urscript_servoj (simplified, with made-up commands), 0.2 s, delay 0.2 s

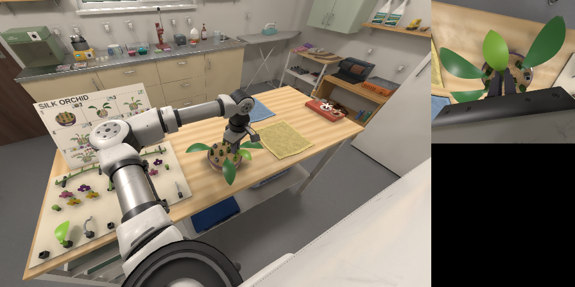R joints -15 95 87 109 84 91 63, 601 -304 117, 0 0 -100, -38 92 0, 7. Torso joints 663. Base. Camera 242 -36 606, 62 -31 -72, -45 -89 0
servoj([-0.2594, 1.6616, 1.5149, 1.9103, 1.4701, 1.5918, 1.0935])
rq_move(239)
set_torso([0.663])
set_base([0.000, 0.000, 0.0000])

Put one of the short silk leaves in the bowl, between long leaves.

servoj([-0.2586, 1.6495, 1.5328, 1.9135, 1.4875, 1.5788, 1.0910])
rq_move(255)
set_base([0.000, 0.000, 0.0001])
